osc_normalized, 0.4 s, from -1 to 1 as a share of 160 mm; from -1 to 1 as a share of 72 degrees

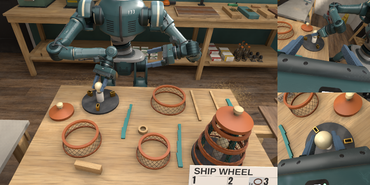R 447 -107 104, 64 -33 -69, -47 -88 -2, 44. L 425 161 283, -9 -95 -30, -99 7 8, 110. Base. Camera 1286 109 766, -77 1 -63, -1 100 2

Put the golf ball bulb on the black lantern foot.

[-0.012, -0.016, 0.006, 0.005, -0.003, -0.293, 0.25, 0.000, 0.000, 0.000, 0.000, 0.000, 0.000, -1.00, 0.000, 0.000, 0.000]
